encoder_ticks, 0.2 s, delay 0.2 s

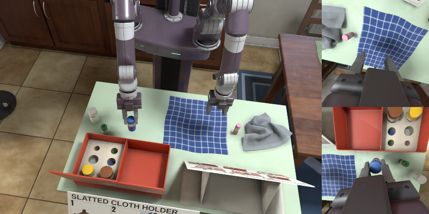R joints -20 31 24 94 3 13 -2, 511 -24 170, 31 12 -94, 33 -94 -1, 33. L joints 23 31 8 127 1 15 -9, 346 309 150, -1 -1 -100, 27 -96 1, 59. Torso joints 767. Base. Camera 1094 244 1155, -57 -14 -81, -28 96 3
1823,2397,2316,3112,2079,2192,2026,33,2310,2404,2135,3490,2064,2216,1949,59,767,0,0,2048

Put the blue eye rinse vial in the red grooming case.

1895,2593,2217,2860,2056,2345,2049,27,2310,2404,2135,3490,2063,2217,1949,59,767,0,0,2048
